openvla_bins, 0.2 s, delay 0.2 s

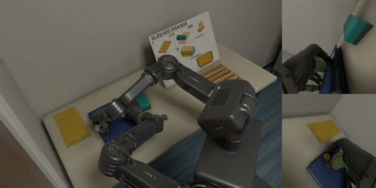R -178 165 1114, 8 69 72, -83 -35 43, 20, tips 14 28 124, 25 63 125, 6 63 125, -10 43 56, -22 41 51. L -87 103 1174, -64 38 67, 34 92 -20, 0, tips 12 -46 122, 21 -51 126, 4 -51 126, -12 -47 122, -28 -85 109. Base. Camera 1748, -7 -69 -72

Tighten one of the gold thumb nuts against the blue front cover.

125 121 126 127 122 122 96 128 126 128 128 130 128 128 130 128 128 127 132 128 127 132 128 128 128 128 128 128 1 128 128 128 128 128 128 128 128 128 128 128 128 128 128 128 128 128 128
